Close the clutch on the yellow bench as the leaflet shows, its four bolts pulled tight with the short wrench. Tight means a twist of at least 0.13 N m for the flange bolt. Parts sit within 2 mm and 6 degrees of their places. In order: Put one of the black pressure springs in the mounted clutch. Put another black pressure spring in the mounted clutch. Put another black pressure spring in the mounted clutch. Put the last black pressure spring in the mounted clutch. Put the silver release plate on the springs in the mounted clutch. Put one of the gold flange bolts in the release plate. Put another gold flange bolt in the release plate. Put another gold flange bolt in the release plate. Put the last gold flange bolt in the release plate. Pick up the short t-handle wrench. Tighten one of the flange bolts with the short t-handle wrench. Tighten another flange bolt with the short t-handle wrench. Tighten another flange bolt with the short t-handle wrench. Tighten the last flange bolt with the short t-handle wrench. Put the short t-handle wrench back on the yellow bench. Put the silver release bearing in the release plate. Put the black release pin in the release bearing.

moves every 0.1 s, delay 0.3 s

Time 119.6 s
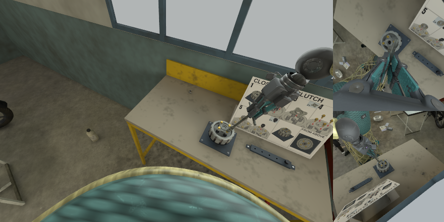C551 R589612336470595502594530482008e675519243

R497505500
hold
R497502500
R496502500
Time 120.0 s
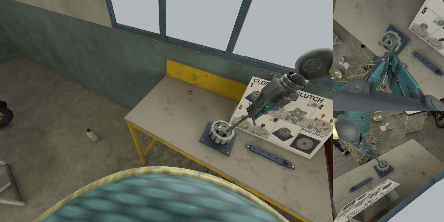C551 R589612336470595502594530482008e675519243

R496502501
R496502501
R497502500500500500500
R497502500501495500500
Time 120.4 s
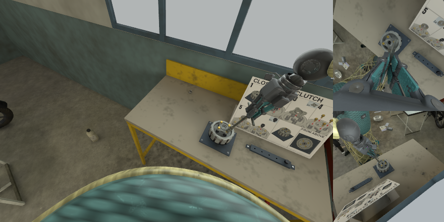C551 R588612336470596502594529483008e674518244

R498503500503490500500
R498502500503487500500
R499501500503488499500
R498501500501498500500
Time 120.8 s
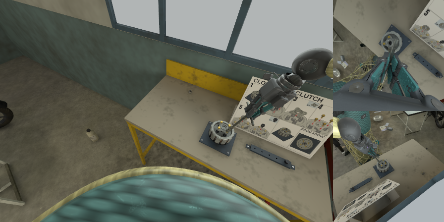C551 R587613336471596502595529488008e674518245

R498501500498508501500
R498502500497512501500
R498502500496513501500
R499502500496514501500e499497499
